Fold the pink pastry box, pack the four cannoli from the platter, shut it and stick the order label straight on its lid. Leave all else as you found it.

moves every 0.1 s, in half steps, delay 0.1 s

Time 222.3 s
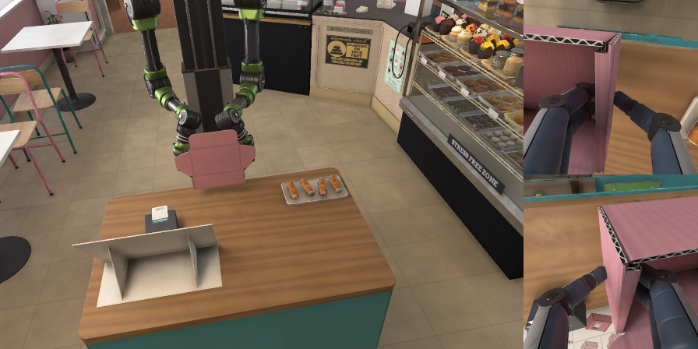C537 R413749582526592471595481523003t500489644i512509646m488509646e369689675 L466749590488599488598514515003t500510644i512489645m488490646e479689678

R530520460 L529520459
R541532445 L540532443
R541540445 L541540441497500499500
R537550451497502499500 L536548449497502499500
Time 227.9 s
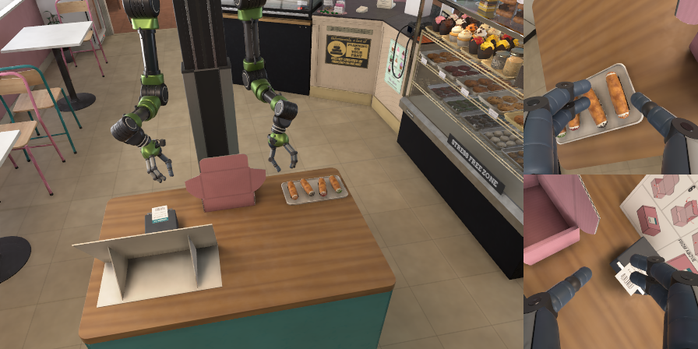C537 R394728552545576453464467412045t500469645i512531647m488530646e370687649 L513743578523580445410539520048t500533646i512469646m488468647e482689685

L528570478529448547500
L524566484525460537500
L514542492516476524500
hold
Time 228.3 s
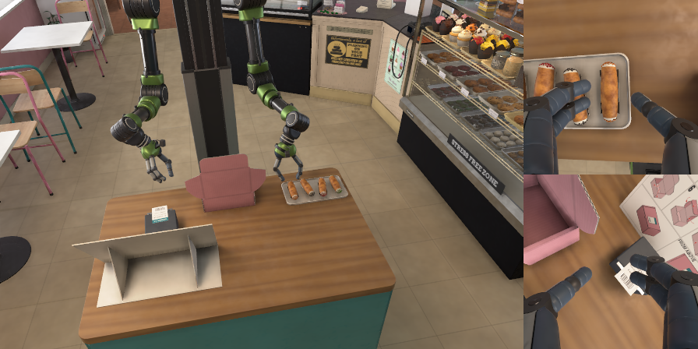C537 R394728552545576453464467412045t500469645i512531647m488530646e370687649 L517752575515591462401515496048t500533646i512469646m488468647e489688672

hold
hold
hold
hold
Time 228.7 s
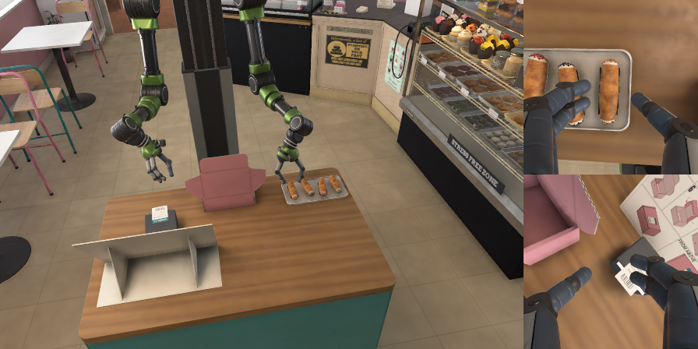C537 R394728552545576453464467412045t500469645i512531647m488530646e370687649 L519756574511594467401508490048t500533646i512469646m488468647e490688670

L500518500500498500500
L502534499500496500500
L501548502
L501550502499496498500
